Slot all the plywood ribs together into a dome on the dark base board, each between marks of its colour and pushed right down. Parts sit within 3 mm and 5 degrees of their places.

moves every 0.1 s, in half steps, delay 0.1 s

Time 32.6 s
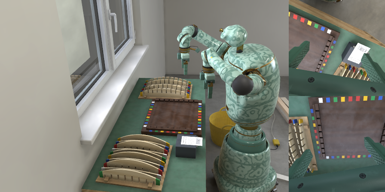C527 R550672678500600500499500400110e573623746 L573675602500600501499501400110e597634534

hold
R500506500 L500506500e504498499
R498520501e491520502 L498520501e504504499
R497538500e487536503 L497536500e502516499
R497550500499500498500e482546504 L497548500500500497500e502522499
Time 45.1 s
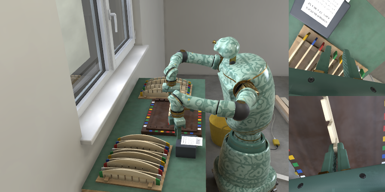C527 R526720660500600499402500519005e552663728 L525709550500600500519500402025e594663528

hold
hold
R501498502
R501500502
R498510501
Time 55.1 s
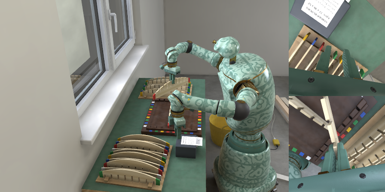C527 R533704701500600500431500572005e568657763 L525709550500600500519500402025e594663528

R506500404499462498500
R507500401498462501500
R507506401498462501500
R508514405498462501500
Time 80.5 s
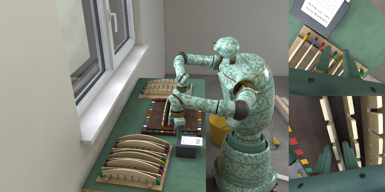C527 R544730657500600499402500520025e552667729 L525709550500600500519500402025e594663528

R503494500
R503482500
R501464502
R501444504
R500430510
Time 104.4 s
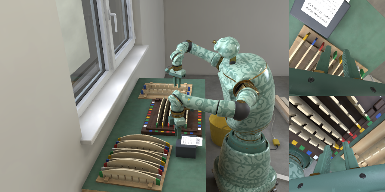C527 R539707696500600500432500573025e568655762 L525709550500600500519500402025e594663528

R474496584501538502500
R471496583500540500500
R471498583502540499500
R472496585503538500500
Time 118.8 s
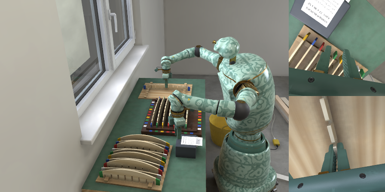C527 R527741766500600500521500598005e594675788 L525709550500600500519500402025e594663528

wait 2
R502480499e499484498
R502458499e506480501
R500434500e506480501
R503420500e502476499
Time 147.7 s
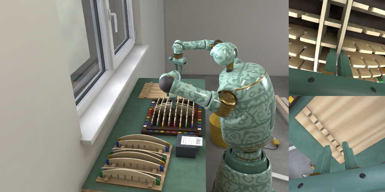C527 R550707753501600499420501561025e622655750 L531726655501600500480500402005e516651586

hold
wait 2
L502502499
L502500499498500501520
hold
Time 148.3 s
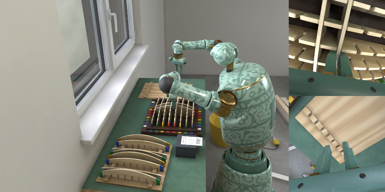C527 R550707753501600499420501561025e622655750 L531727655502600500480501402005e516652586

hold
hold
L502494499
L502476499
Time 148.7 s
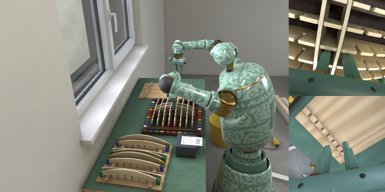C527 R550707753501600499420501561025e622655750 L532727655501600500480500402025e516652587

L500452500
L496424495
L488412484
L468426456
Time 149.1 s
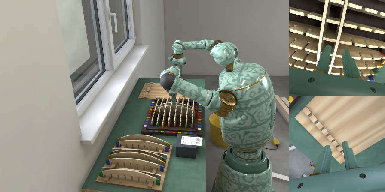C527 R550707754501600499420501561025e622655750 L531715654501600500480500402025e518646585

L448454429
L437482412
L434498409500502500500
L433506410
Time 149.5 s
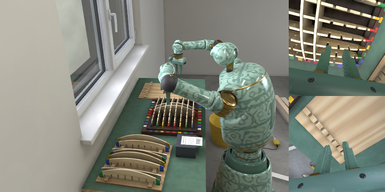C527 R550707753501600499420501561025e622655750 L520707640501600501480501402025e518643569

L432510409497502500500
L433512408497502500500
L433512408498502501500
L432510409498502501500
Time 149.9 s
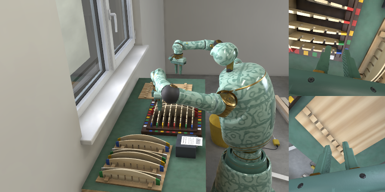C527 R550707753501600499420501561025e622655750 L505708621501600501478501402025e517649551

L432510409
L432512409498502501500
L432512409
L438510417498502501500
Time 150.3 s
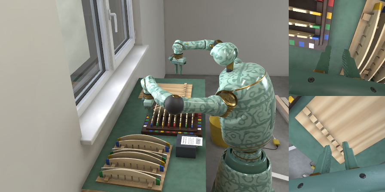C527 R550707753501600499420501561025e622655750 L492710604501600501477501403025e520656537

L447508425
L460506445497502502500
L473504462
L487502480498502501500
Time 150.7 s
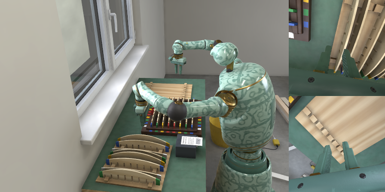C527 R550707753501600499420501561025e622655750 L479712588500600500475500403025e523660530

hold
L500498500
L500498500
L500502500
L501516494
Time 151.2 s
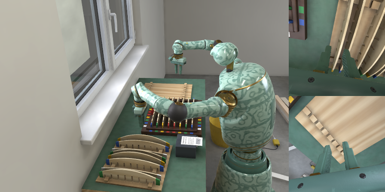C527 R550707753501600499420501561025e622655750 L478712587500600500475500403025e523661529

L501532489
L502550483
L502560483
L502560486
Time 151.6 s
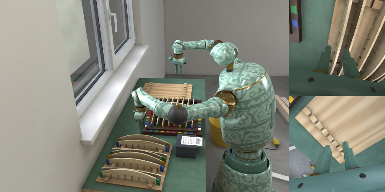C527 R550707753501600499420501561025e622655750 L478719585500600500475500403025e523664527

L502552493
L502540499
L500526500
L502512499
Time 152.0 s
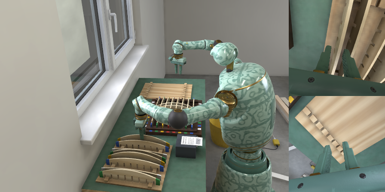C527 R550707753501600499420501561025e622655750 L478731583500600500475500403025e523669526

hold
hold
L500498500500500500475
hold
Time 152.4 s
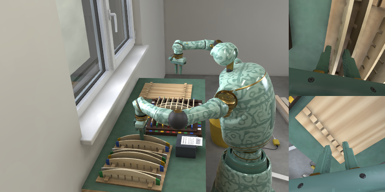C527 R550707753501600499420501561025e622655750 L478732583500600500475500403025e523670526

hold
hold
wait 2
L503476500
L503450500
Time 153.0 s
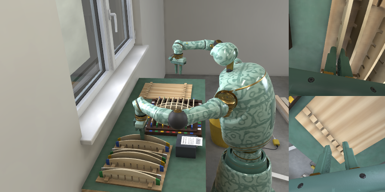C527 R550707753501600499420501561025e622655750 L478732583500600500475500403005e523670526

L501420502
L502404506
Re499500498 L516404528e499450518
L532414551
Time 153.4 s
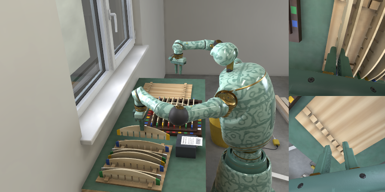C527 R550707753501600500420501561025e622655750 L479715584500600500475500403005e524665526

L545438574500498500500
L554464589
L559484596500498500500
L561492597502498499500
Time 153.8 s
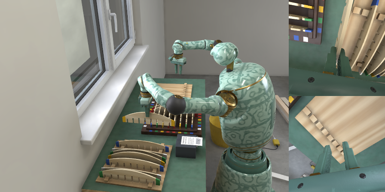C527 R550707753501600500420501561025e622655750 L487704598500600500476499403005e522655534

L561496597502498499500
L561498597502498499500
L561500597
L561498597503498500500
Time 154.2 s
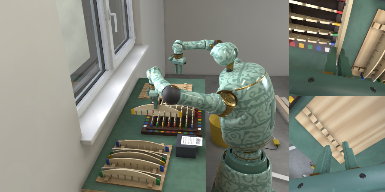C527 R550707753501600500420501561025e622655750 L502703621500600499477499403005e518648548

L561498597
L561498597502498499500
L561498597502498499500
L561498597
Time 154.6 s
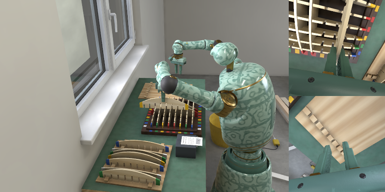C527 R550707753501600500420501561025e622655750 L515703642501600499479499402005e517643567

L561500597503498500500
L558500597
L554504589
L549506579
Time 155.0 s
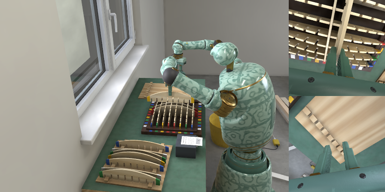C527 R550707753501600500420501561025e622655750 L528704662501600499480500402005e521641588

L535510559
L523512536
L509510515
L504502505
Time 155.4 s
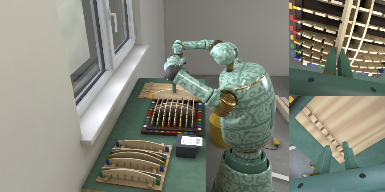C527 R550707754501600499420501561025e622655750 L535706673501600500480500402005e525642601

hold
hold
L502504499
L503508498500498500500
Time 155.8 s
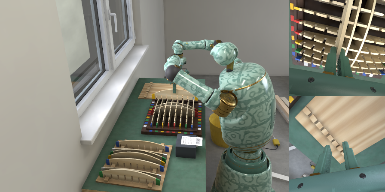C527 R550707753501600499420501561025e622655750 L535706673501600500480501402005e526642601

L503512498
L502514499
L502522499
L502532499
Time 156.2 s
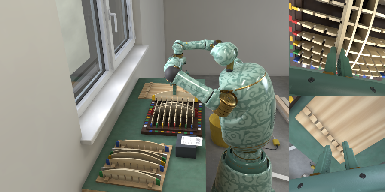C527 R550707753501600499420501561025e622655750 L535710673501600500481500402005e525643601

L502536499
L503536500
L502528499
L500522500
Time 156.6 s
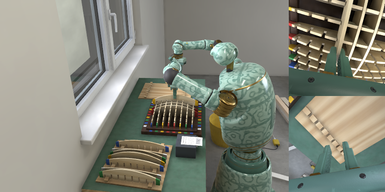C527 R550707753501600499420501561025e622655750 L535718673501600500481500402005e523647602

L502524499
L502530499
L502534499
L502534499
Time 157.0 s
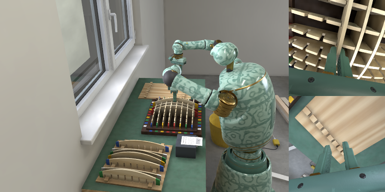C527 R550707753501600499420501561025e622655750 L535723673501600500481500402005e522650603

L503526500
L503514500
L502506499
L502506499
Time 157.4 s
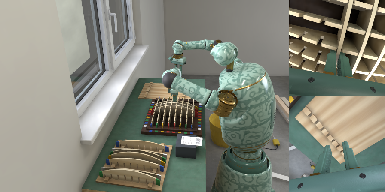C527 R550707753501600500420501561025e622655750 L535728673501600500481500402005e522653604

hold
hold
L502502499
L502500499500500500520
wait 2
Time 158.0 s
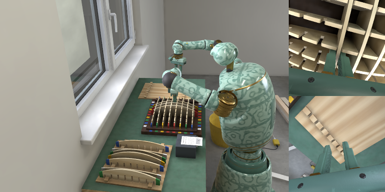C527 R550707753501600499420501561025e622655750 L535728673501600500481500402022e522653604

L500498500
L500494500
L502476499
L502454499
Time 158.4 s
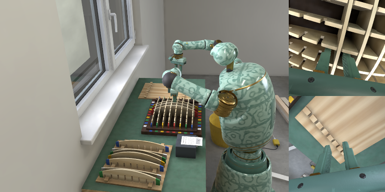C527 R550707753501600499420501561025e622655750 L535727673501600500481500402025e522653604

L499426496
L494412489
L479422460
L465446429
